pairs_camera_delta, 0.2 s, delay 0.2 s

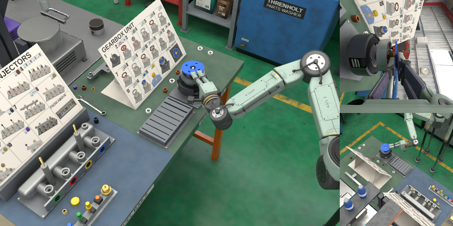R 109 -149 1422, -29 -68 68, -3 -70 -71, 5. Base. Camera 1143, -1 -64 -77

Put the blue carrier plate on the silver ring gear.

position x=+0 y=+2 z=+1 rotation rx=-0.2 ry=-0.1 rz=+0.1 grip=-4
